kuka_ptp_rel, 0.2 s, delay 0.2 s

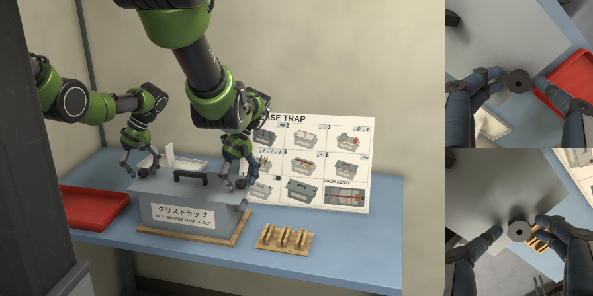R joints -4 34 43 24 -105 43, 604 -148 163, 4 -4 -100, 79 -61 6, 44, tips 0 -31 145, 12 30 147, -12 30 146. L joints -10 32 46 -24 -106 -43, 602 169 164, 4 -5 -100, -62 78 -7, 45, tips 0 32 145, 12 -30 146, -12 -30 147. Torso joints 831. Base. Camera -533 -536 831, 85 33 -42, 33 -94 -6

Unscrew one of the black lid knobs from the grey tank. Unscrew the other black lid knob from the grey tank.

R: PTP_REL {A1 0.03, A2 -0.08, A3 0.16, A4 0.01, A5 -0.07, A6 0.01}
R: GRIP(44.2)
L: PTP_REL {A1 -0.04, A2 0.12, A3 -0.12, A4 -0.01, A5 -0.37, A6 0.12}
L: GRIP(44.7)
